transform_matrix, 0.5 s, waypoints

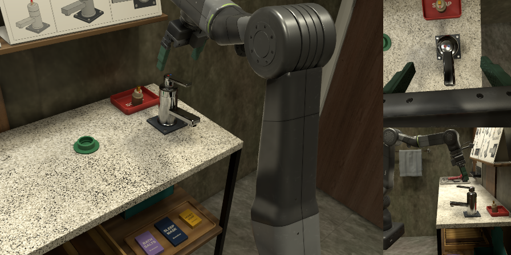R 642 -34 1042, 31 9 -94, 28 -96 0, 109. Base. Camera -210 382 1471, 72 -40 -56, -44 -90 8
matrix: 0.907 0.279 0.315 0.642 0.263 -0.960 0.092 -0.034 0.328 0.000 -0.945 1.042; gripper: 0.109
base: 0.000 0.000 0.000

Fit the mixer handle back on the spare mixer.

matrix: 0.902 0.279 0.329 0.637 0.260 -0.960 0.099 -0.036 0.343 -0.004 -0.939 1.049
